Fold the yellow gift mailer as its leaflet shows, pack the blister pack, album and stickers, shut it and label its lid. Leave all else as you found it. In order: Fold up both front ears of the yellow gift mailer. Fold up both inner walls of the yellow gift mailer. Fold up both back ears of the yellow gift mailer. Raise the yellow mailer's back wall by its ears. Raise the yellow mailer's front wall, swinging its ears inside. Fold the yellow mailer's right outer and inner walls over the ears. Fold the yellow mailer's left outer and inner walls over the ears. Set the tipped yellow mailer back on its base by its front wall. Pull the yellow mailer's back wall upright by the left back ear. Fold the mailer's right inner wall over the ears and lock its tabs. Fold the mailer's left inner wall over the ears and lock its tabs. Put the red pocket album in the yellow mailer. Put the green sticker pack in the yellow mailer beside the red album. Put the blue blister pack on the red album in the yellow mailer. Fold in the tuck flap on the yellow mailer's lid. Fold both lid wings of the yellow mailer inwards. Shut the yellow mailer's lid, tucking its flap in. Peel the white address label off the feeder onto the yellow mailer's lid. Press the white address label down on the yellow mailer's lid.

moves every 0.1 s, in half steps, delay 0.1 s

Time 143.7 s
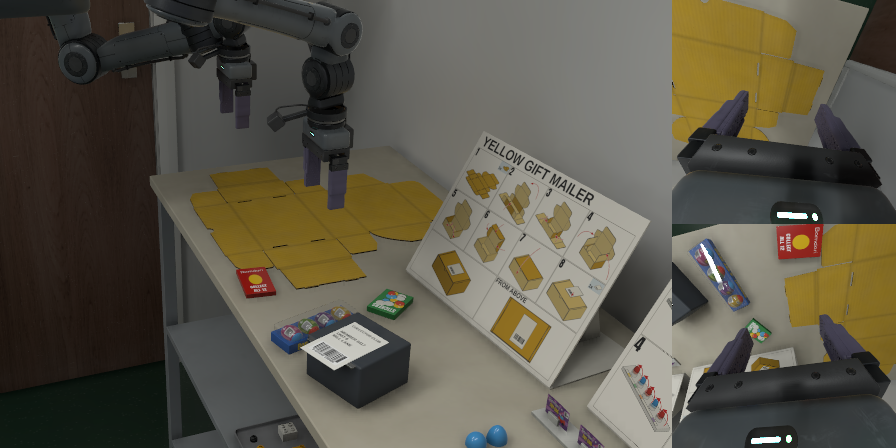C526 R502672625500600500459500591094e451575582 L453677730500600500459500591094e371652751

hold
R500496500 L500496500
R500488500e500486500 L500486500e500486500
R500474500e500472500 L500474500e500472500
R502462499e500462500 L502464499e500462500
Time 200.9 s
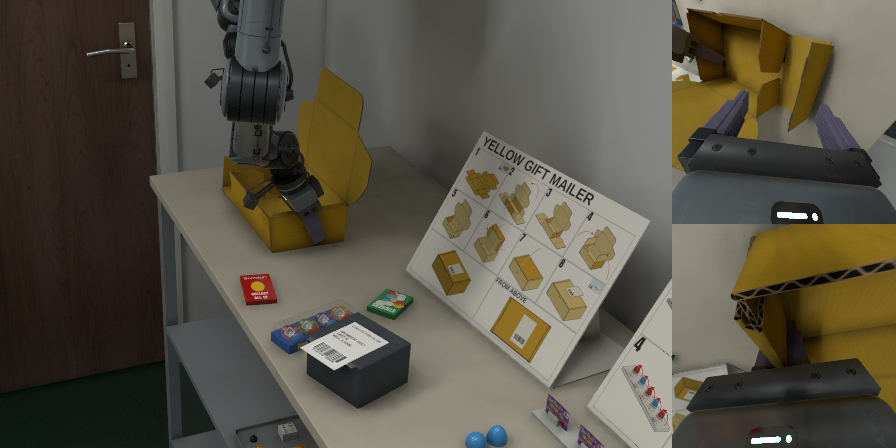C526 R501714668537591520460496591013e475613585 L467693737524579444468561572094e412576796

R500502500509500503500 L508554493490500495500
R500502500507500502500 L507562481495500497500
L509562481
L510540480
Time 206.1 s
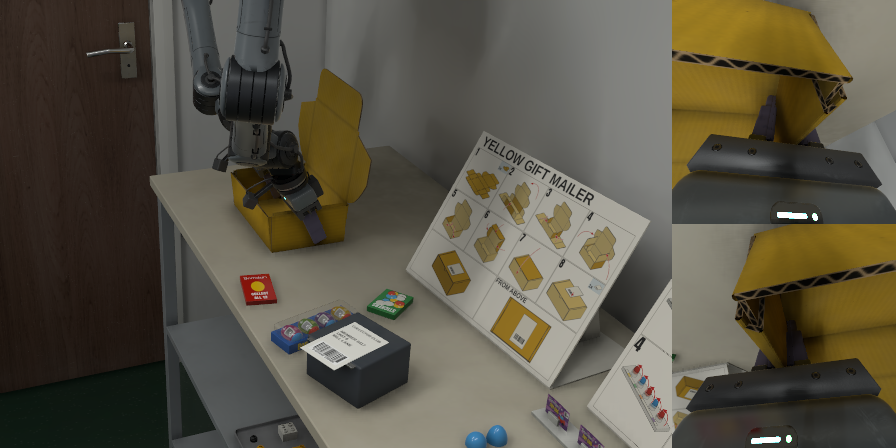C526 R501714668538591517460499592013e474613588 L477714721534590527458489590023e427607764

L499500503501498502497
hold
L501506502502500499497
L501512502
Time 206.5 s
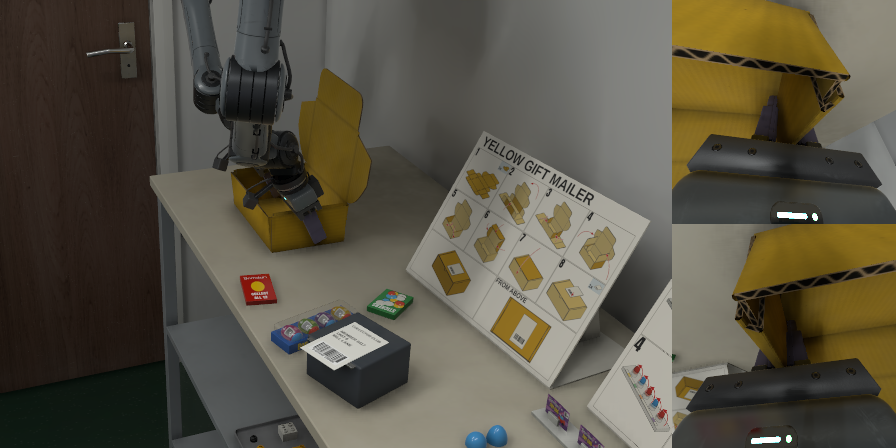C526 R501714668538591517460499592013e474613588 L477714721534590527458489590020e427607764

L503516501
L503522503
L505526503
L508532504
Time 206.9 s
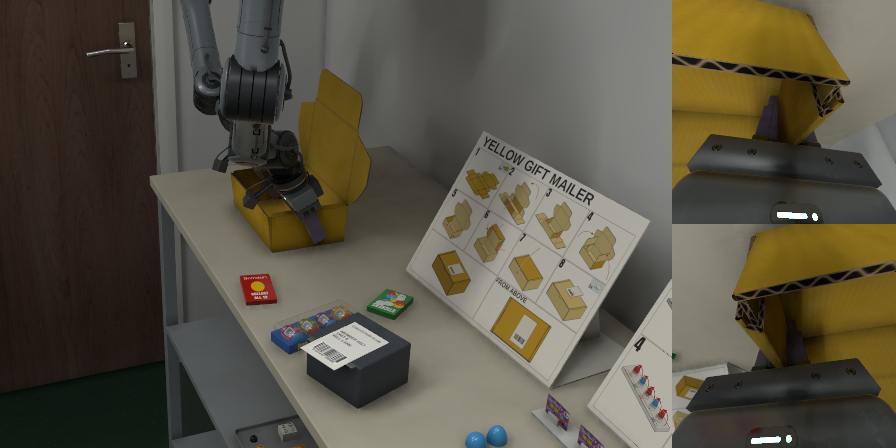C526 R501714668538591517460500592013e474613588 L477715721533591526458490590020e426607764

L508532506
L510530505
L510528505505500496503
hold
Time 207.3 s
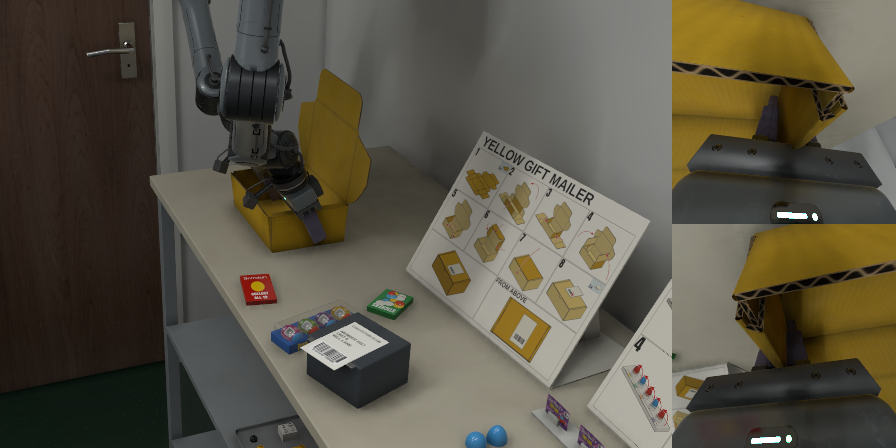C526 R501714668538591517460500592013e474613588 L476716721531592525458489590019e426608764

hold
hold
hold
hold
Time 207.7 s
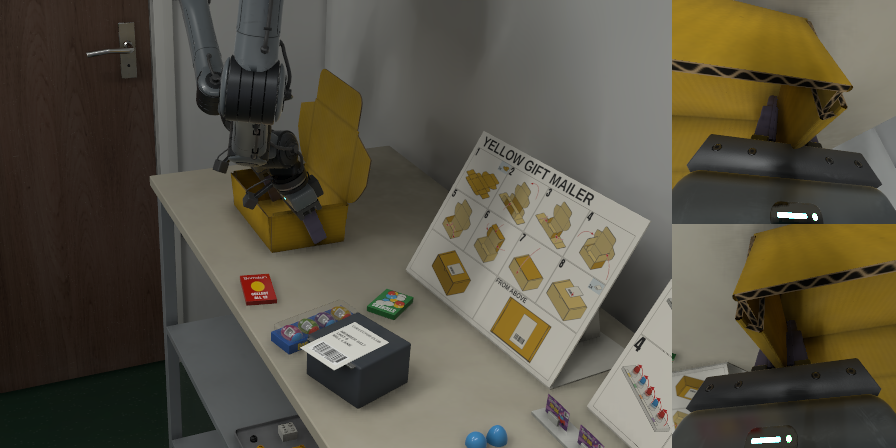C526 R501714668538591517460500592013e474613588 L476716721531592526458489590022e426608764

hold
R500504500503498501518 L508502500496502489510
R497498499503498501523 L504476492486504488515
R487472493499498509500 L490450488481504500500e478466551
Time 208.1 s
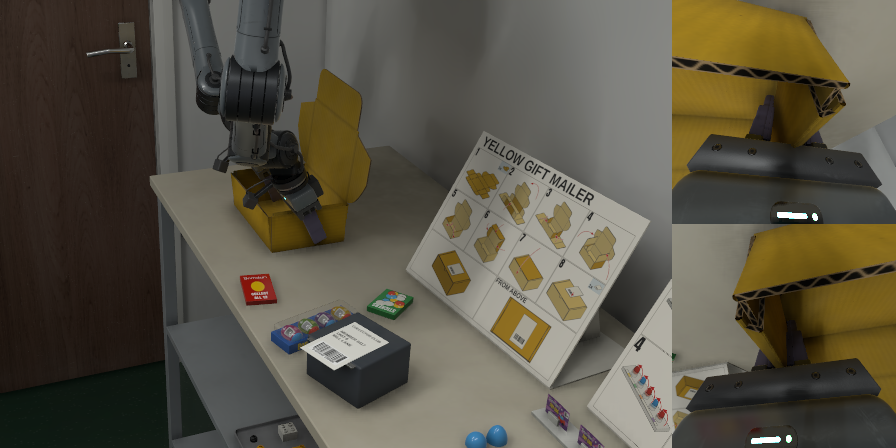C526 R501714668538591517460500592013e474614588 L477715721533592522459493591037e424606767

R476442489493500517528 L477432488479502513505e470454560
R481436487494500527500 L483434493476502518500e462452554
R486442490500498534524 L487444498475504520513e459458542
R486444483503496535500 L479448498472504519500e461460535
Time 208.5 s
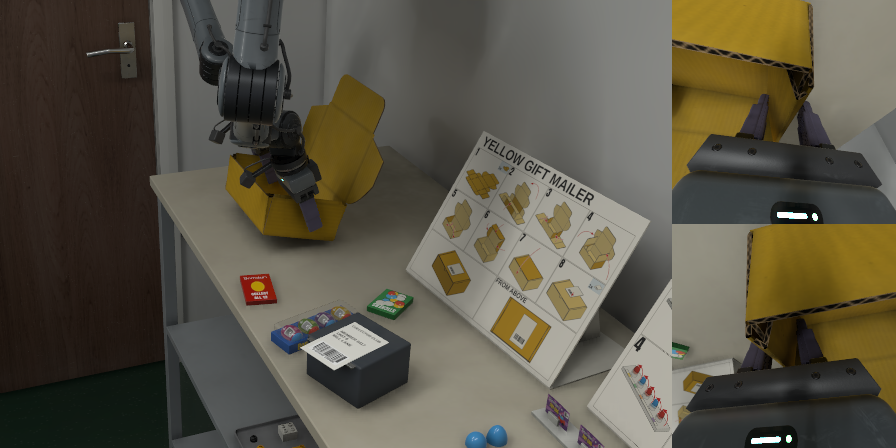C526 R497703666524596514460496592048e473610578 L473701719524597506460505592049e416597778

R475446474505496536528 L458450500472502519525
R455448456507496536500 L431454501474502519500
R442454441506496532500 L422458497474504517500
R457474455502498520500 L444474495483502512500
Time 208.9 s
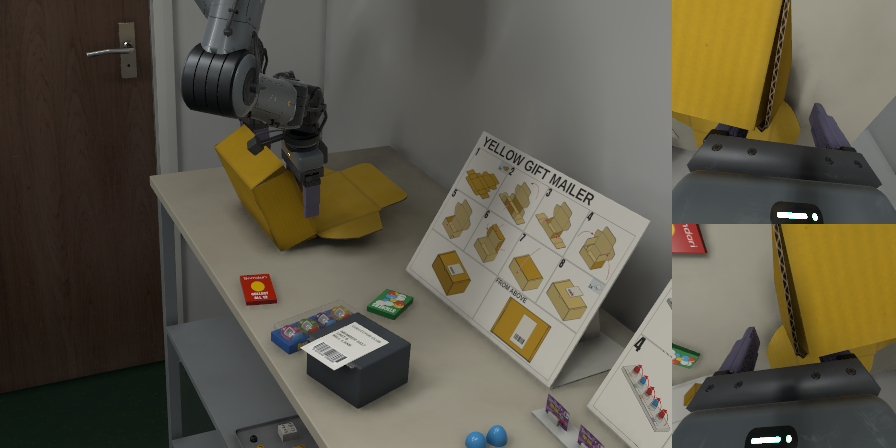C526 R490691658498598518460482590081e454601571 L462691719511598486461518590080e408586786

R484494484
hold
hold
L498502501
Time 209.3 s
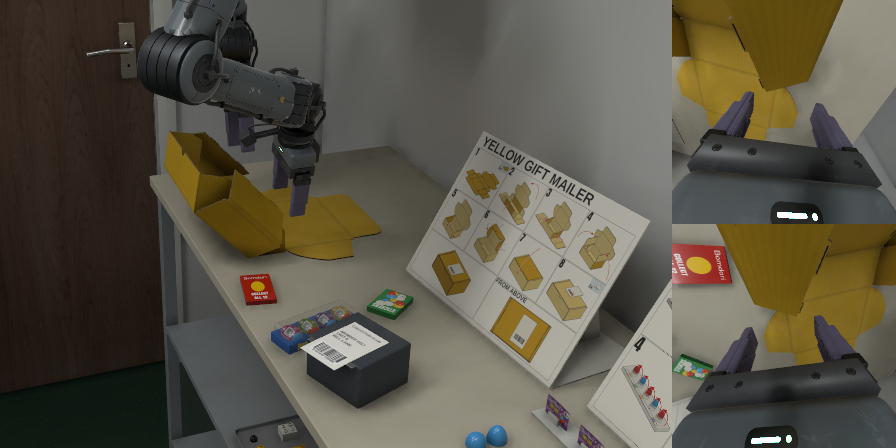C526 R486689654492598519461480590081e450600572 L458689718508598481460521589080e408585787

hold
hold
hold
R497478497499484498496 L536486508492502496477
R496454495499470498493 L574472517486502494460
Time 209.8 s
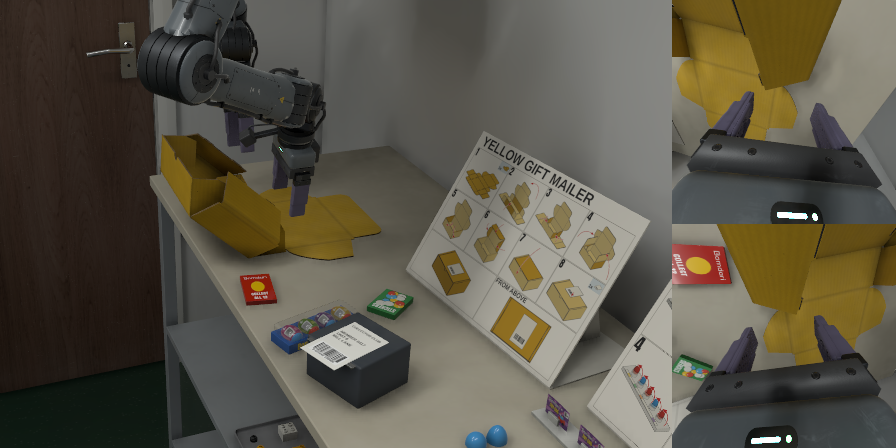C526 R486688654492598518459480589081e450600571 L458688718508598480461522589080e408585788

R498446494499464496500 L591466522483502493460
R492448494499462496490 L579468519485510492460
R481454493499462496500 L547480510495544483460e532492515
R471460494497464499497 L518494503506580473500e525490513
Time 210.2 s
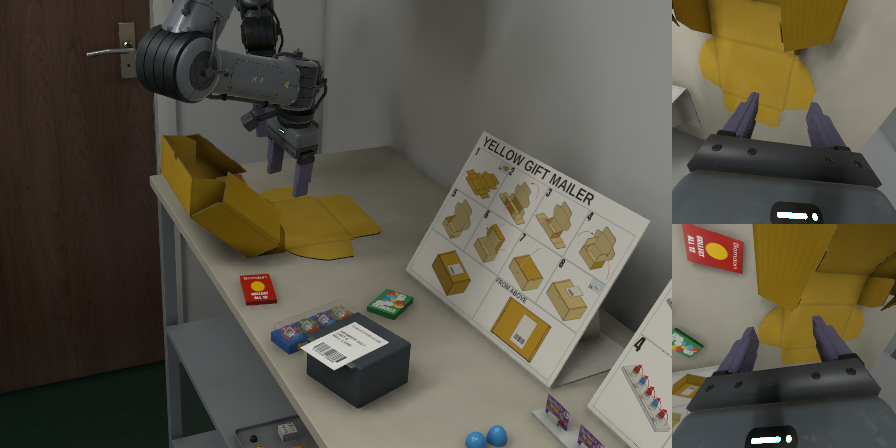C526 R484676653490598515436482574071e449598569 L476681723513594469470534589053e415584791

R463464495497464499500 L502500499513594469500e518492511
R459468496499464496496 L500500500515596466500
R460468494499464496500 L500502500515598466500
R459468496499464496497 L500500500513598467500
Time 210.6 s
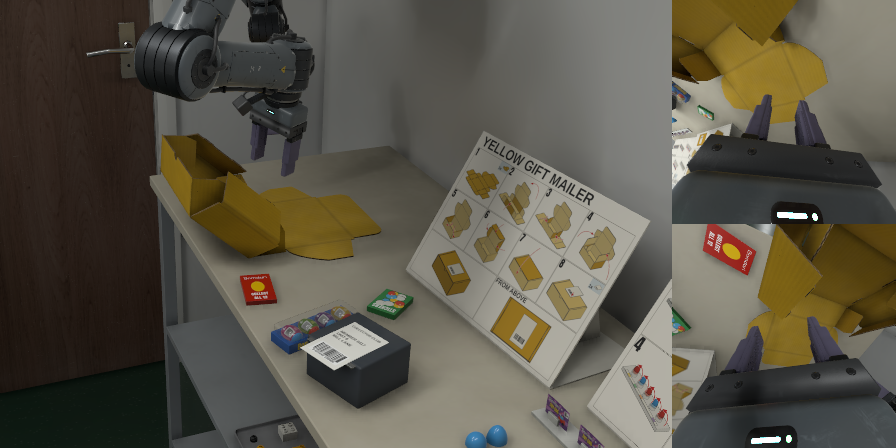C526 R476668652489599511417485554064e454597564 L477681723513594469544523587035e419582793

R450478501497464499500 L498500501513598467500
R450486501497464497497 L500500500515598466500
R446492502499464498500 L500500500515598468500
R448494500499464498496 L502500499513598469500
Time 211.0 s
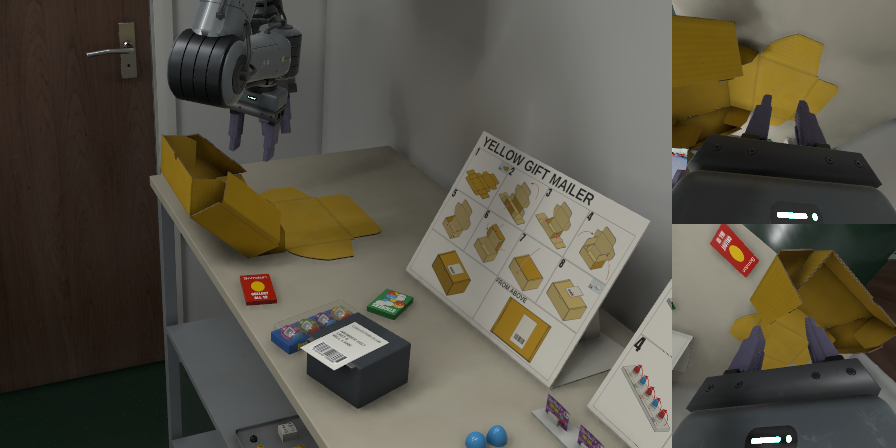C526 R466664652489599506405488529058e468599561 L476681723513594469594498534035e421580795

R444494501499462498500 L500500500513598467500e518488509
R444496503497462497497 L498500501513598467500
R447498504497464497500 L501500502515598466500
R445500505499464498497 L498502501513592469500
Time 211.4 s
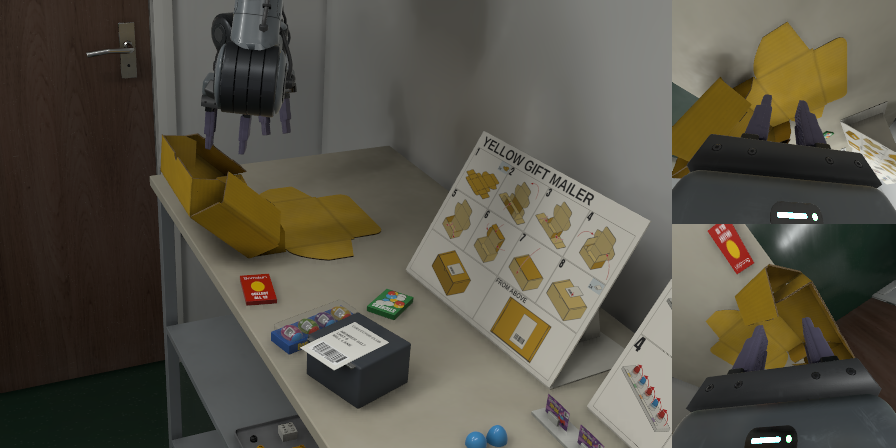C526 R454662652491600502400491501051e476604567 L477681723513594469588474460035e425578796

R446506502499464498500 L500500500509556481500
R447510506497464497497 L500500500502520493500
R447514506497464497500 L500500500
R449512505499466498500
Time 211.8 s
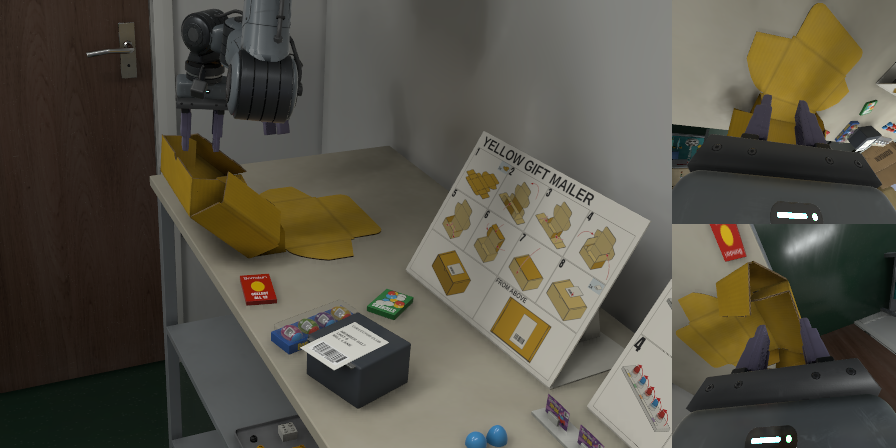C526 R442664653493600499404493474045e478609576 L477681723513594469565468431035e426578797

R471508503499478498500
hold
hold
R500500500
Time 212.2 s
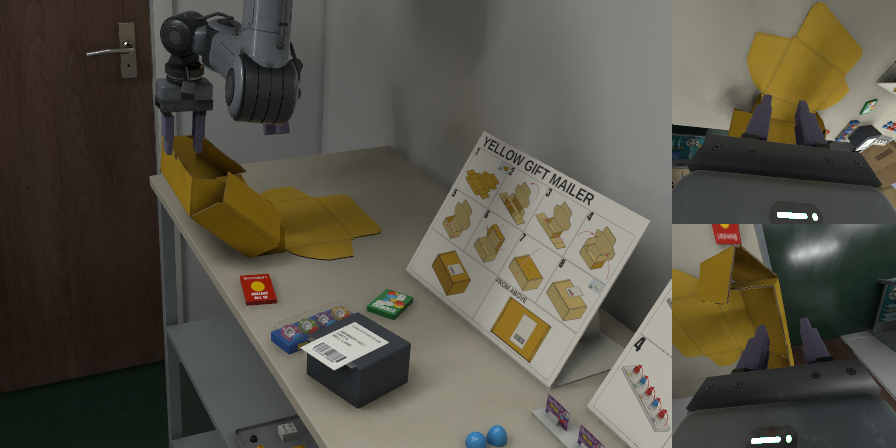C526 R437665653495600498408494461045e478610579 L477681723514594469565468431035e426578797

hold
hold
R500528500500500500493
R498556501500500500486
R501566502
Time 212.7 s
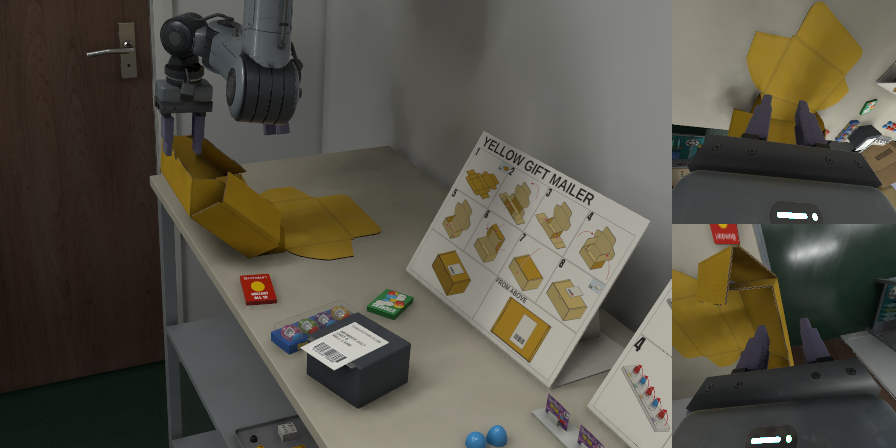C526 R437669653495600498408494461045e484612583 L477681723513594469565468431035e426578797

R502562499
R501538497
R502512499
hold
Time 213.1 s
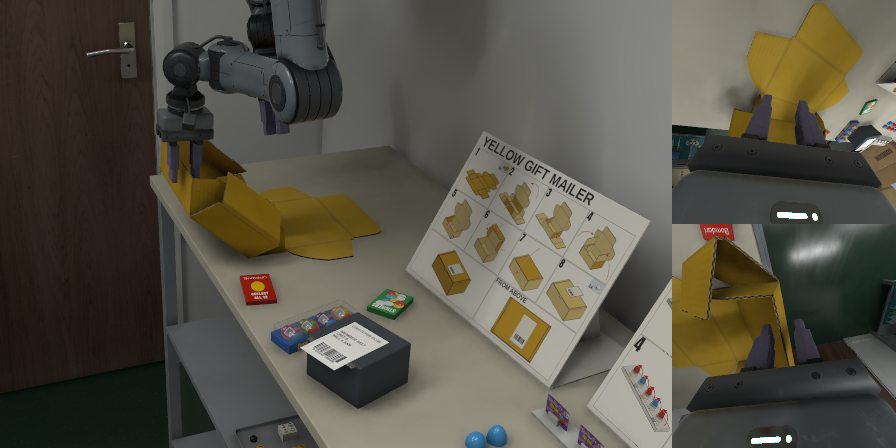C526 R437680653495600498408495461031e494613591 L477681723514594469565468431035e426578797

R499500498501500502470
R500500500
hold
hold
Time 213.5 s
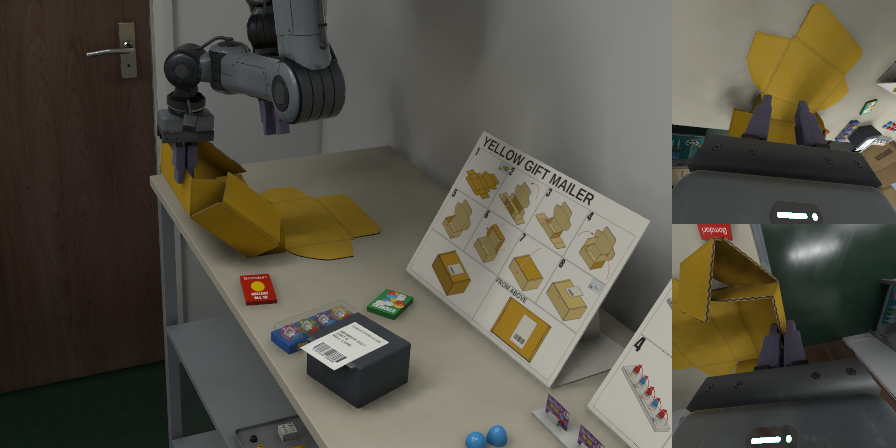C526 R437680653494600498408494461006e495613591 L477681723514594469565468431035e426578797

hold
hold
R482522495501500497500
R467546487501500496500
R481558491502500493500
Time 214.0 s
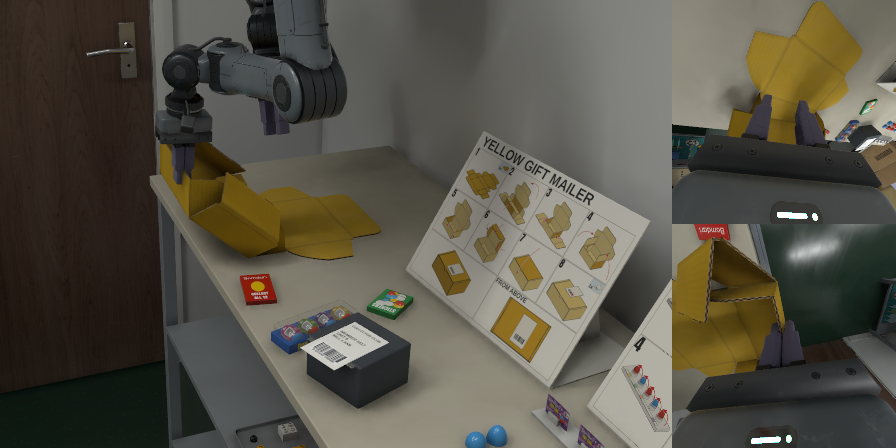C526 R434683652496600499408495462006e500614599 L477681723514594468565468431035e426578797

R499560496501500496500
R526550509e531496545
R548536519e530492522
R560528523e529490506
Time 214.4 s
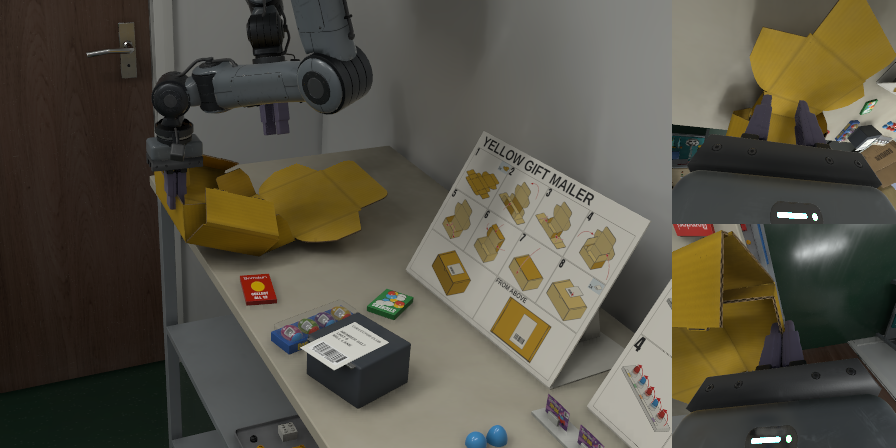C526 R436694653499600500408499461006e508613610 L477681723513594469565468431035e426578797

R562524523e528490502 L499500498502500499500
R562522525 L502504485510508497500
R560518525 L504506472517516493497
R562516523 L505508463520520490500
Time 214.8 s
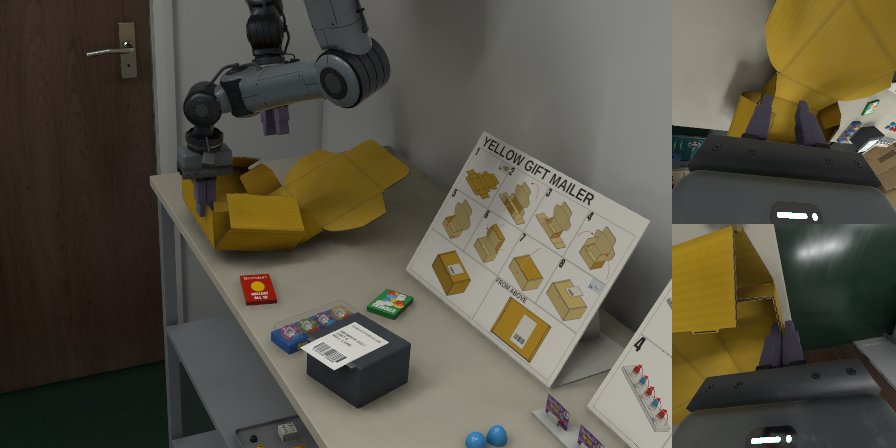C526 R449699659498600500408498461006e514610610 L477682721514595473562470427035e428581795

R562516525 L503510463520520492500
R563516526 L504508465520520492500
R560518525e527488513 L506508467522520489500
R548518519 L506508465522520489500
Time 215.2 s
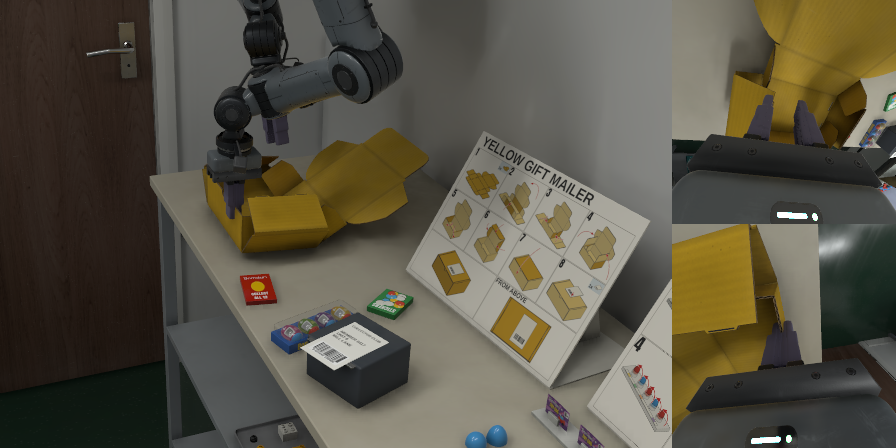C526 R463703664498600499408498461003e519608612 L478684713518597485547478415032e432588789

R534516515 L504508467518518492500
R517510507 L502504480511510495500
hold
L501500502502500499500
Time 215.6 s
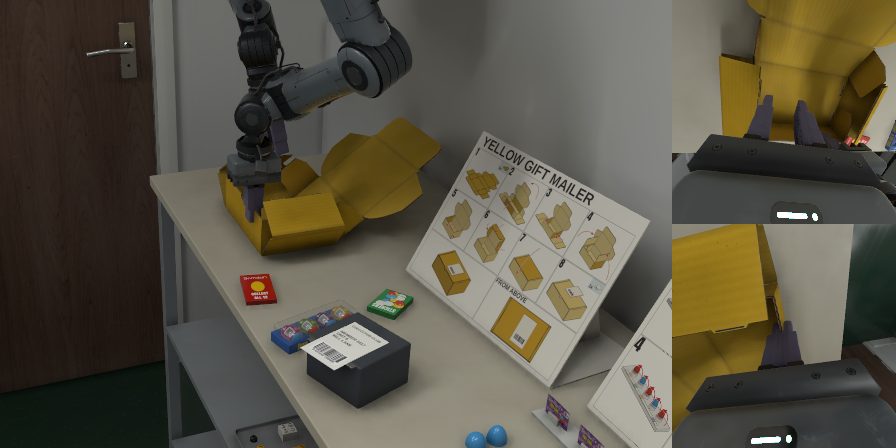C526 R469705667498600499408498461003e521607613 L479685707522597494537486408032e436592785

hold
hold
hold
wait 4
L498526486506500492500e540508487
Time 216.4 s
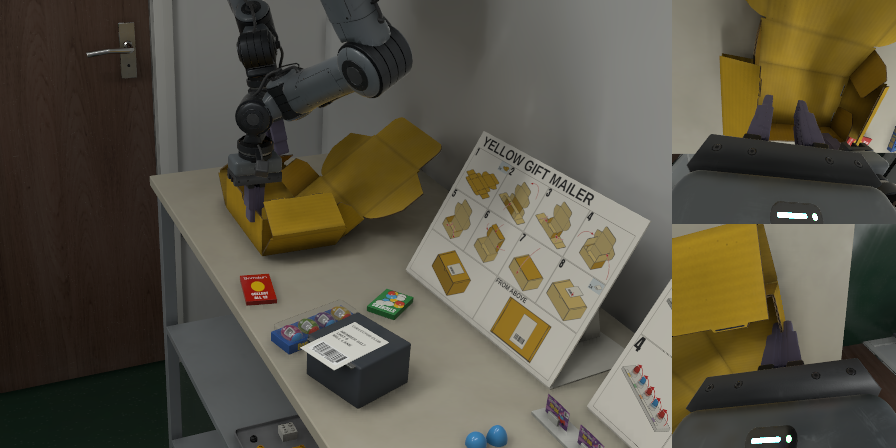C526 R469705667498600499408498461003e521607613 L479685707522597495537487408032e436592785

L494554475514498483500e571522467
L492558488517498480500e575524458
L489546512517498482505e565516461
L489526539517498486500
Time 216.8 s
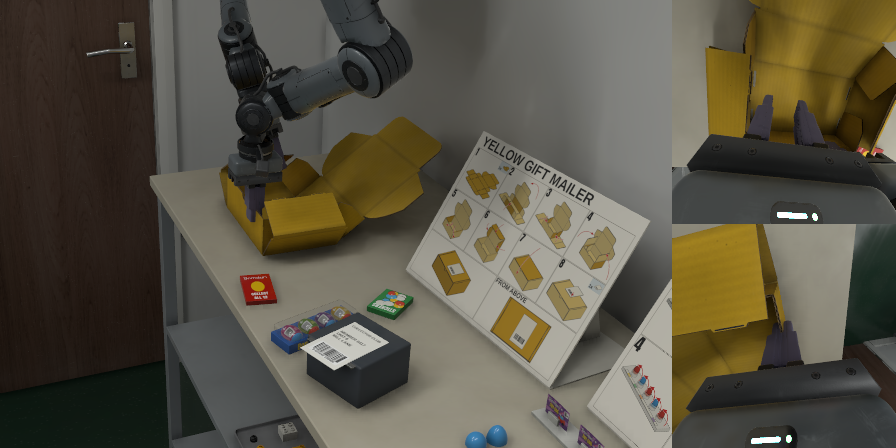C526 R469705667499600499408498461003e521607613 L477696706534594506537492407032e451596778

L486510550515498493508
L494504554513498496500e503492510
L509502550511498496500e487494512
L534500542507498496500e482492516
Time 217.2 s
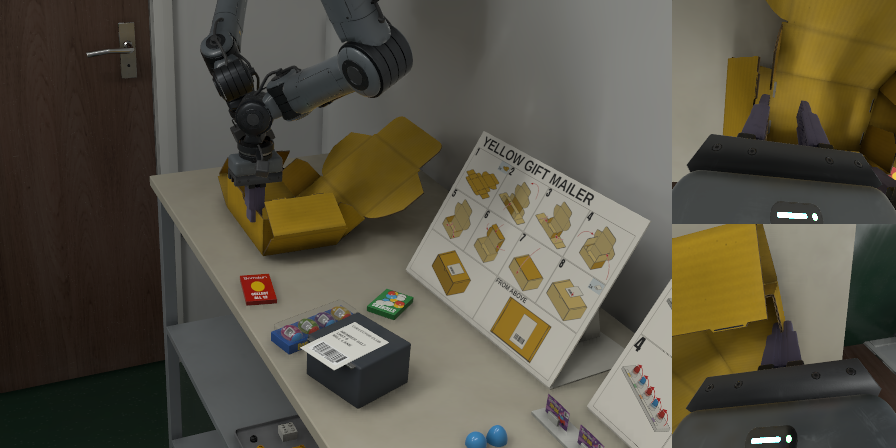C526 R469705667498600499408498461003e521607613 L476698715538592514538499408040e452595779

L558502532503500497497e486490517
L560516525
L550532520
R499504498500500500500 L534546515
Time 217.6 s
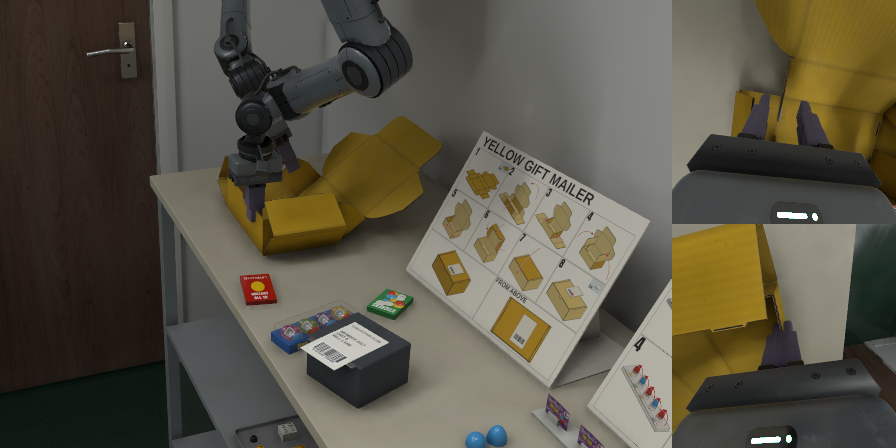C526 R469705667498600499408498462003e521607613 L487700722539591517538501408040e450594780

L526552509499500498497
L514534506
L504510501498500501496
hold
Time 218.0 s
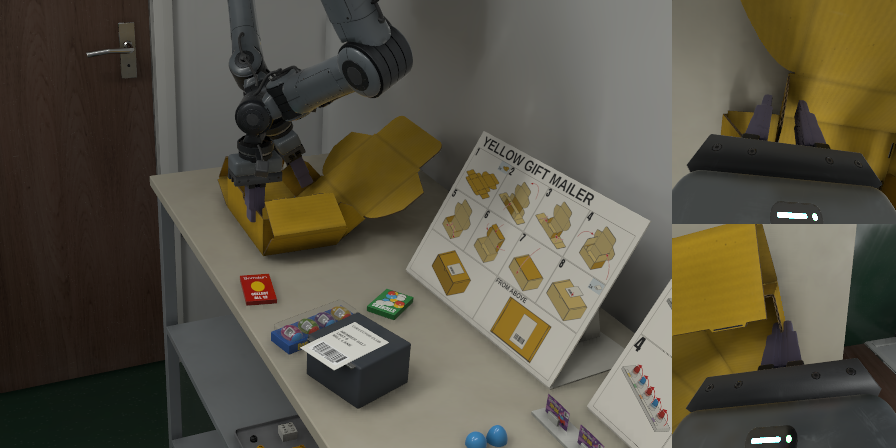C526 R469705667499600499408499461003e521607613 L492709724540590517538500408030e450597777

L500500500500500500497
hold
L500500500500500500497
hold
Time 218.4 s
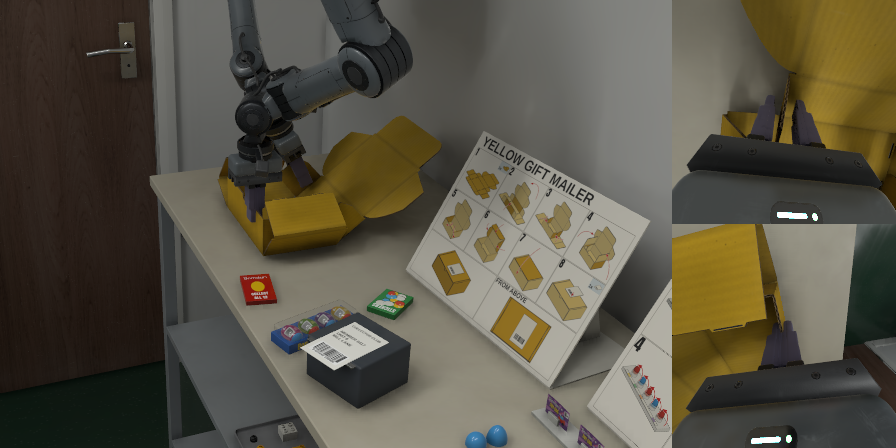C526 R469705667499600499408499462003e521607613 L492709724539590517538500408024e450597777

L500500500500500500497
hold
L500500500500500500497
hold
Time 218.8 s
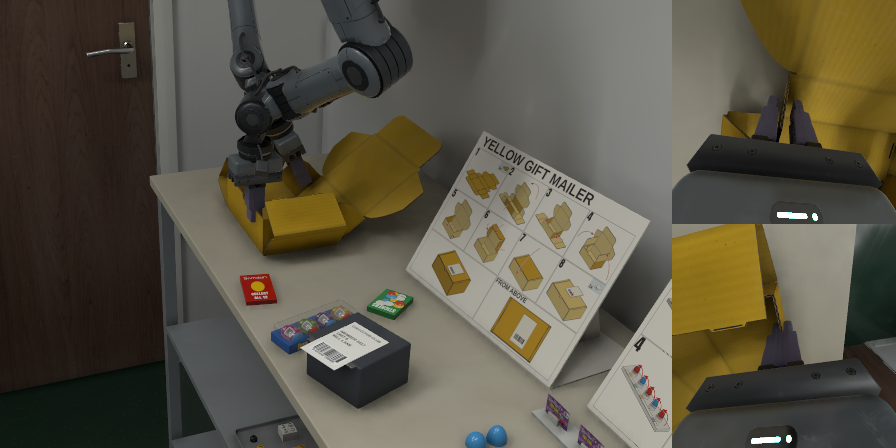C526 R469705667499600499408499462003e521607613 L492709724539591517538500408018e450597777

L500500500500500500497
hold
L500500500500500500497
hold
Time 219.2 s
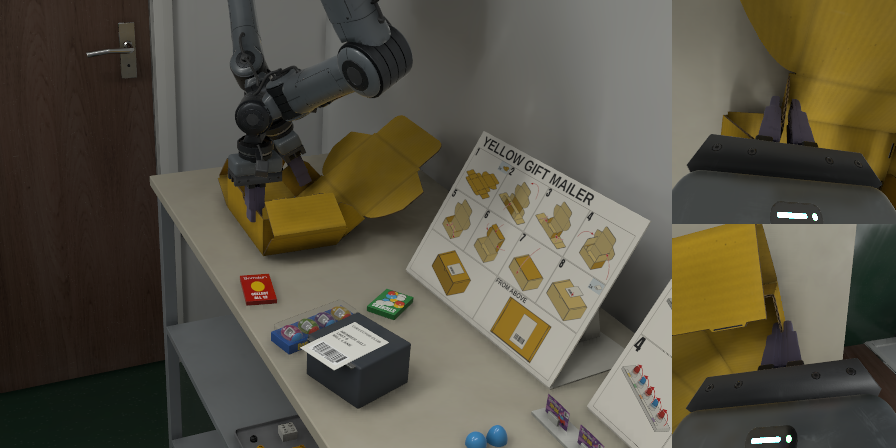C526 R469705667499600499408499462003e521607613 L492709724539591517538500408012e450597777

L500500500500500500497
hold
L500500500500500500497
hold
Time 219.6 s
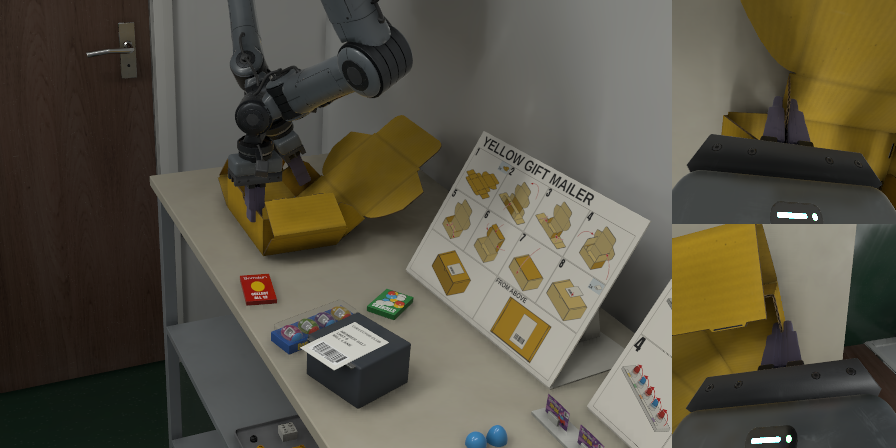C526 R469705667499600499408499462003e521607613 L492708724539591517539500408007e450597777

hold
hold
L488500495501500496500
L474502489503500491500
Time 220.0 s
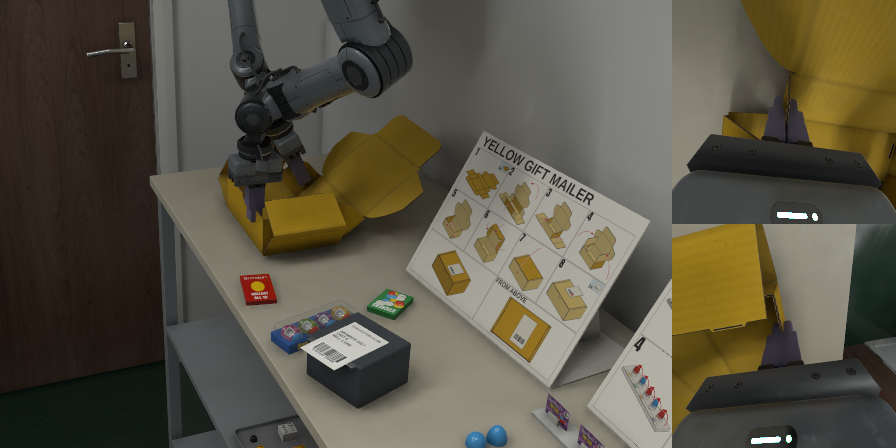C526 R469705667499600499408499461003e521607613 L492708724539590517539500408007e450597777

L466506485503502491500
L463510482504502492500e500518475
L462516478503502495500e484526469
L460520479503504495500e475528468
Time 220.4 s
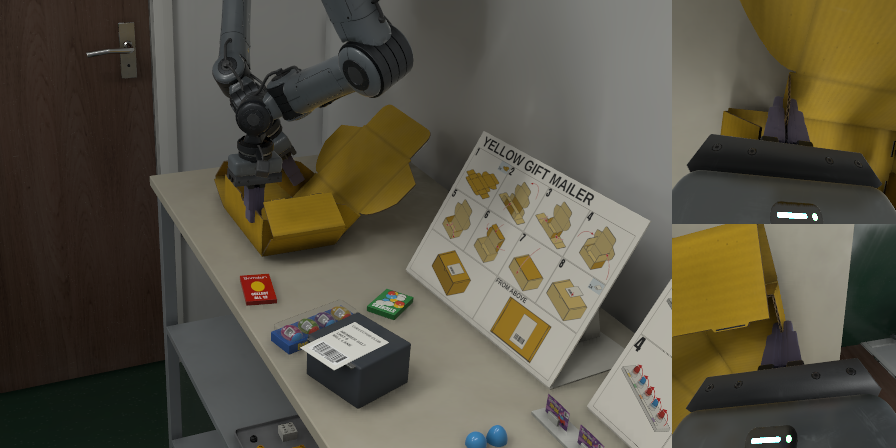C526 R468705666498600499408497460003e521607613 L487708722547586521540500408007e451601772

L467522483501504496500e476524472
L474522485501502497500e478520477
L479520488502502499500e481516481
L482520489500502500500e482514483
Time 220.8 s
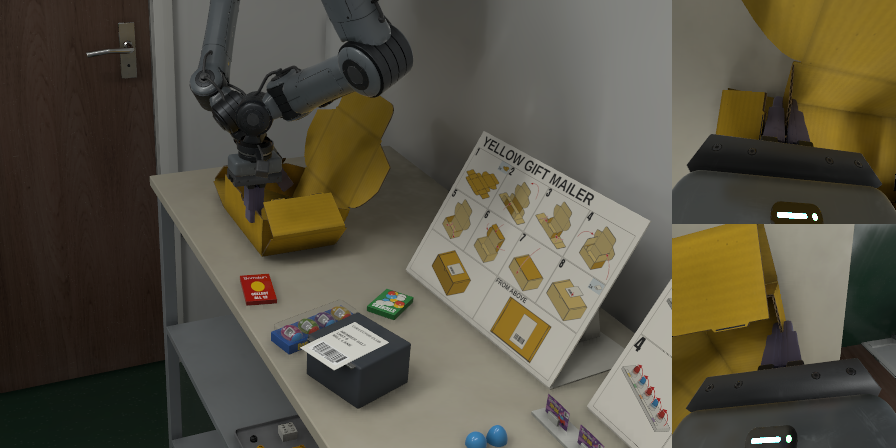C526 R468705666498600499408498460003e521607613 L482711720552583523540500408007e447605766

Le487508492
hold
hold
hold
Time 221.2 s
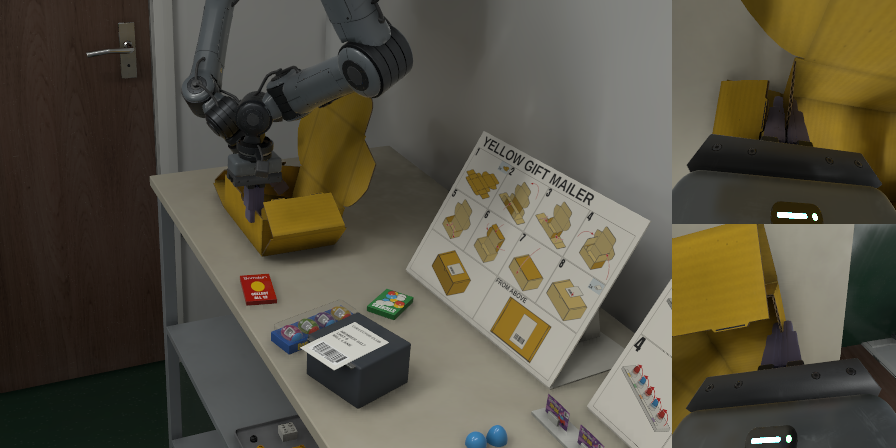C526 R468705666498600499408498460003e521607613 L480712720553582523540500408007e446606765

L492510494498504507500
L489512493495504512500
L487512492494502514500
L485512492494502514500
L484514490494502514500
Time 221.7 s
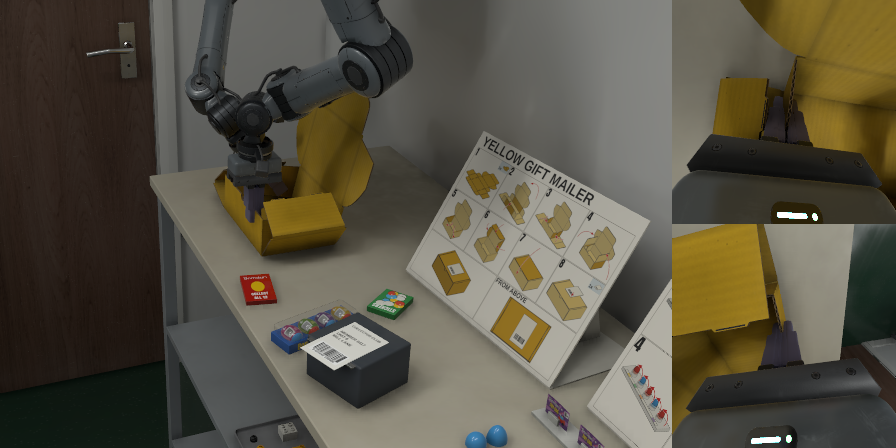C526 R468705666498600499408498460003e521607613 L480713719548585521540500408007e444605768

L482516489495502516500
L482518489493504517500
L482518491492504515500
L485514492
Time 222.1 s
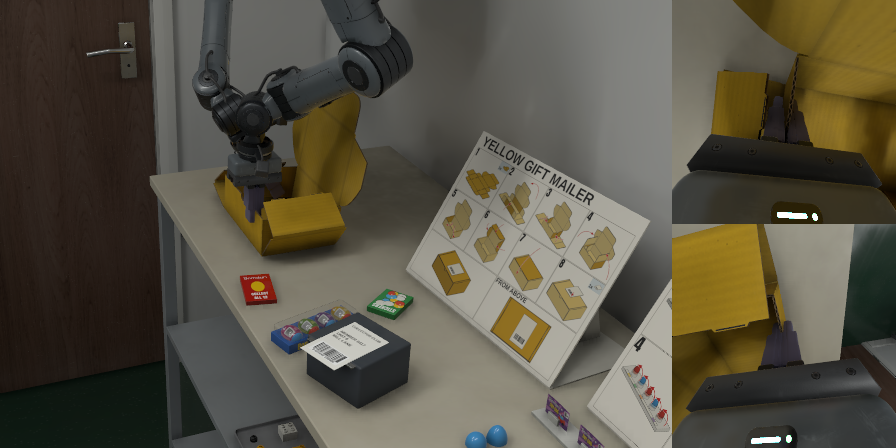C526 R468705666498600499408498460003e521607613 L478715718541589517539500408007e442604770

L489510493498502507500
hold
hold
hold
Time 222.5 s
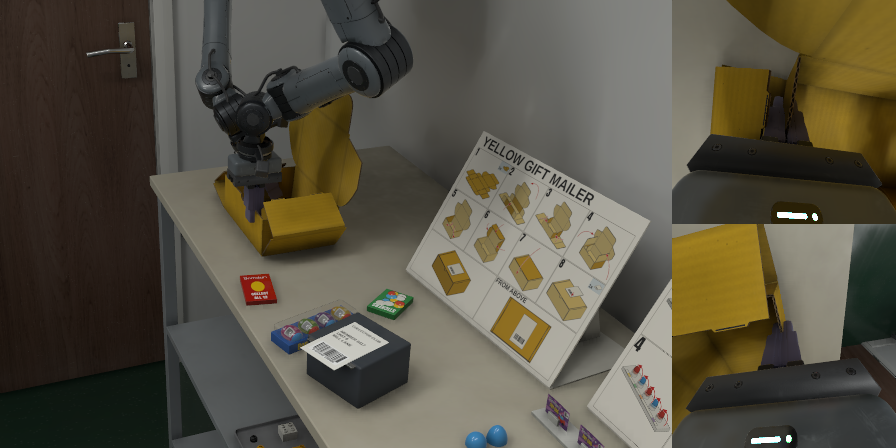C526 R468705666498600499408498460003e521607613 L477715718539590517539500408007e442604770

R503504503501504497524
hold
hold
hold
hold
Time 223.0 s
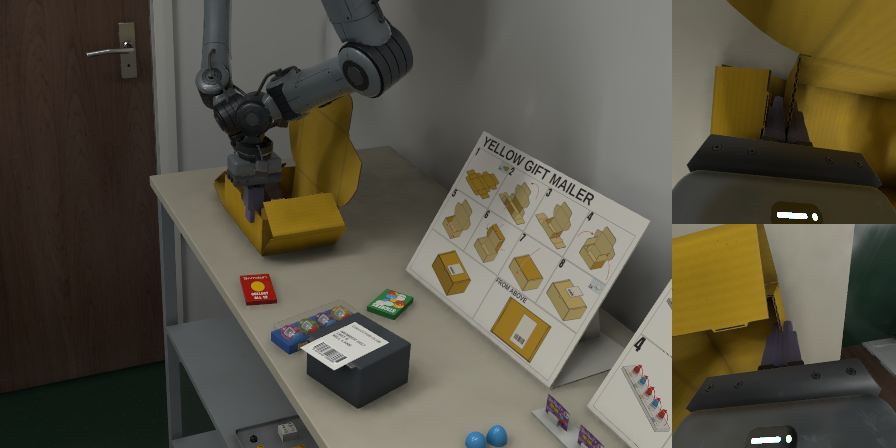C526 R469705667498600499408498461011e521607613 L477715718539590517539500408007e442604770

R500502500500502500500
hold
hold
R497494497500502500507
